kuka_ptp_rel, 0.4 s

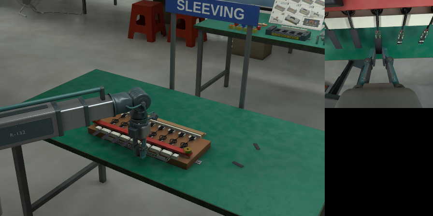R joints -2 92 71 71 0 -92 -31, 652 19 46, 0 0 -100, 55 -84 0, 16. Torso joints 546. Base. Camera 186 -1218 903, 37 81 -45, 91 -41 1

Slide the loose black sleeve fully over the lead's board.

PTP_REL {A1 -0.63, A2 -0.03, A3 5.9, A4 5.9, A5 0.01, A6 0.04, A7 0.63}
GRIP(12.8)
